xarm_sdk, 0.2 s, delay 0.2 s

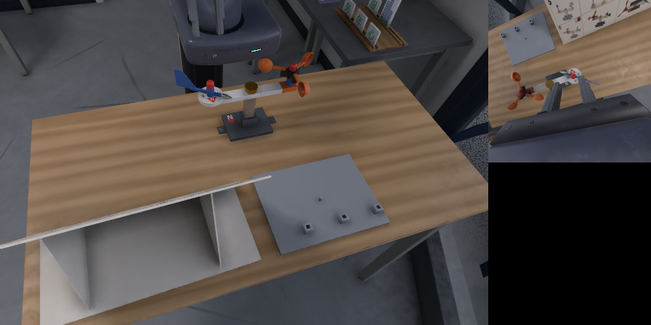R 355 -95 297, 37 -1 -93, -6 -100 -1, 35. Base. Camera 909 -227 665, -53 23 -82, 31 95 7
arm.set_servo_cartesian([355.2, -94.8, 297.1, -179.3, -21.7, -3.5])
arm.set_gripper_position(271)
base.move(0.0, 0.0, 0.0)

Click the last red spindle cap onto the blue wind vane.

finish()
